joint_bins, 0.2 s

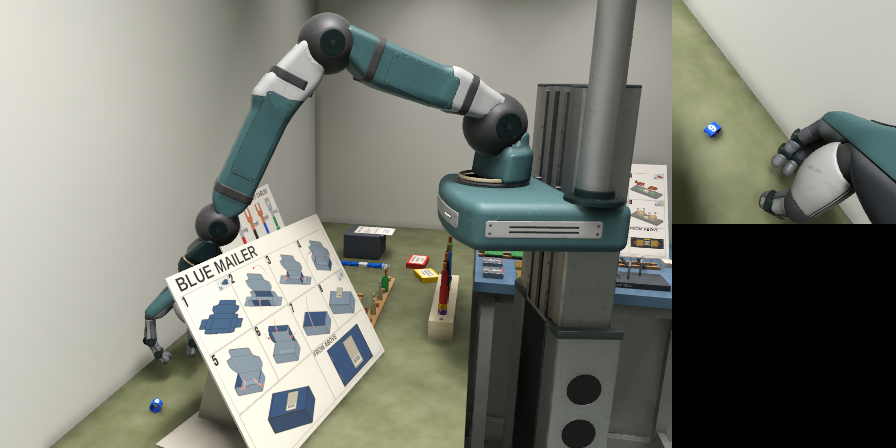R joints -13 60 93 0 11, 624 156 874, -18 7 -98, 98 8 -18, 28, tips 15 25 125, 24 68 126, 6 68 125. Torso joints 778. Base. Camera 328 1060 1339, 2 -97 -25, -100 -2 0

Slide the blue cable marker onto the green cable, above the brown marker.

118 135 109 148 147 75 128 128 128 128 128 128 128 128 128 128 128 128 128
